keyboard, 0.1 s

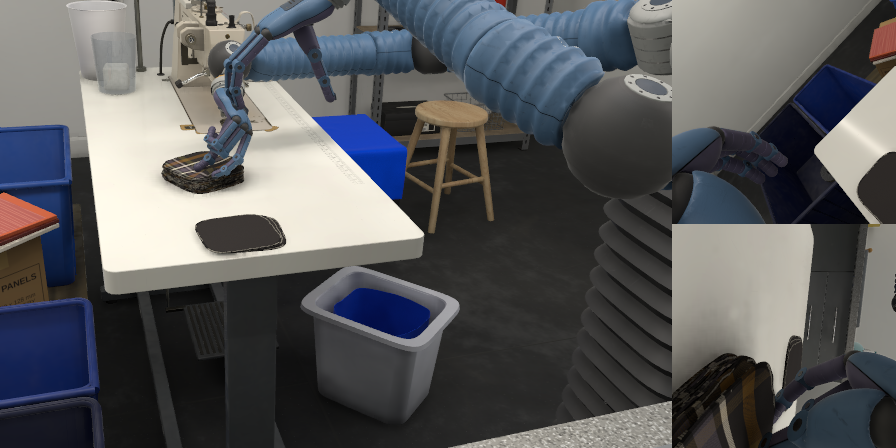R -216 518 1314, -48 71 -52, 72 -3 -69, 11, tips 17 18 145, 23 64 142, 5 26 78, -8 23 71. L -59 301 1050, 0 100 0, 96 0 29, 116, tips 15 27 139, 23 -111 142, 6 -111 142, -11 -111 137. Camera 1307, 2 43 90, 100 -5 0

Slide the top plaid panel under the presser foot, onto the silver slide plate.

R> r1
